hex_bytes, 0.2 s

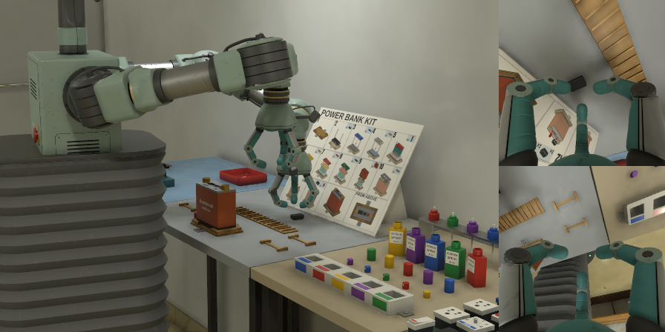R 59 382 1846, 0 100 0, -34 0 -94, 45, tips 0 -31 133, 27 15 132, -26 15 133. L 114 541 2113, -1 100 0, -90 -1 -43, 38, tips 0 27 133, 23 -13 133, -24 -13 133. Base. Camera 577, 0 20 98, 100 1 0

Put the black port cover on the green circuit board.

8398217E6800800800AF780080080080080080080080080081F7DC82E80180383EBC4800800800800800800800800800800800800
